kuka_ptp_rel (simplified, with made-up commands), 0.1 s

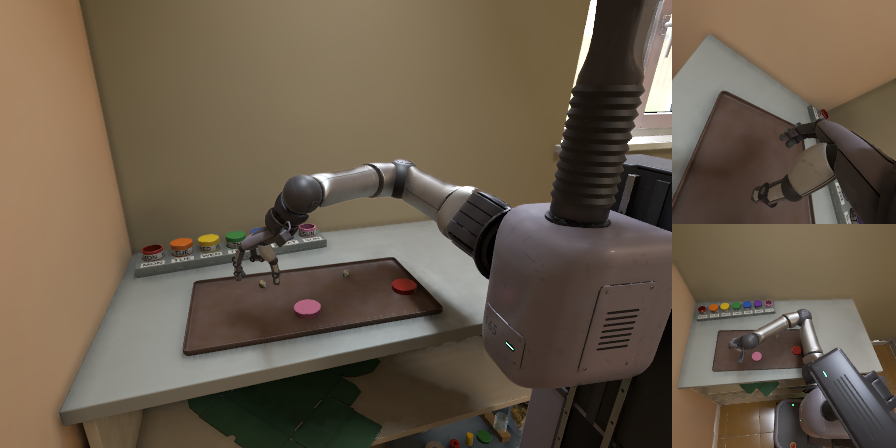R joints 125 83 62 124 -117 -80 69, 462 -303 103, -1 0 -100, 89 -46 0, 67, tips 13 0 104, 20 79 106, 5 79 105, -9 34 55. Torso joints 726. Base. Camera 418 375 461, -16 -92 -35, -99 17 0

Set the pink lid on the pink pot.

PTP_REL {A1 -0.11, A2 -0.14, A3 -0.08, A4 -0.23, A5 -0.01, A6 0.17, A7 -0.02}
GRIP(66.9)
SET_base({forward -21.1, left -3.3, turn_left 0.00})
